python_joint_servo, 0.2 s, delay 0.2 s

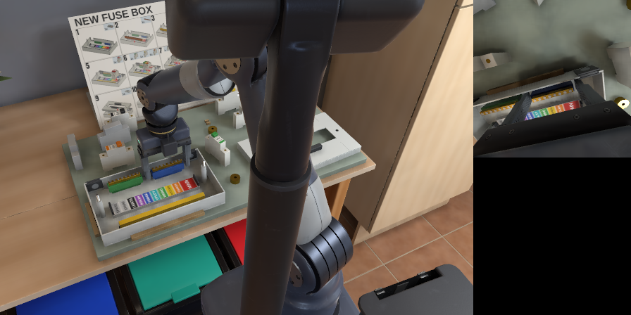R joints -22 32 94 0 54 17, 454 159 50, 1 -1 -100, 10 -100 1, 88. Torso joints 523. Camera -290 292 806, 66 -28 -70, -36 -93 3
arm.servo_j([-0.385, 0.558, 1.634, -0.008, 0.944, 0.292])
arm.gripper.move(0.088)
torso.move(0.523)

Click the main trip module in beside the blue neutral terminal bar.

arm.servo_j([-0.383, 0.534, 1.618, -0.007, 0.986, 0.289])
